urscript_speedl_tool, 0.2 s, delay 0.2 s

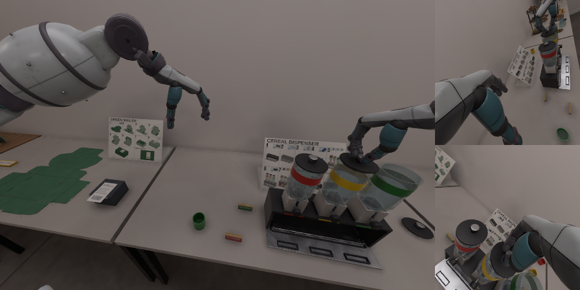R 420 259 334, 0 100 0, -7 0 100, 11, tips 22 43 153, 30 71 154, 6 78 155. L -97 202 460, -1 100 1, -82 0 -57, 110, tips 21 7 153, 30 -123 155, 6 -123 155. Base. Camera 686, 0 56 83, 100 0 0

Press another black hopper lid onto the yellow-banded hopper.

speedl(in_tool([0.002, 0.002, 0.022, 0.00, 0.00, 0.00]), a=5) # right
rq_move(255) # right
set_thumb([-0.006, -0.002, 0.000]) # right
set_index([0.000, 0.000, 0.000]) # right
set_middle([0.000, 0.000, 0.000]) # right
speedl(in_tool([0.000, 0.000, 0.000, 0.00, 0.00, 0.00]), a=5) # left
rq_move(20) # left
set_thumb([0.000, 0.000, 0.000]) # left
set_index([0.000, 0.000, 0.000]) # left
set_middle([0.000, 0.000, 0.000]) # left
set_base([0.000, 0.000, 0.00])
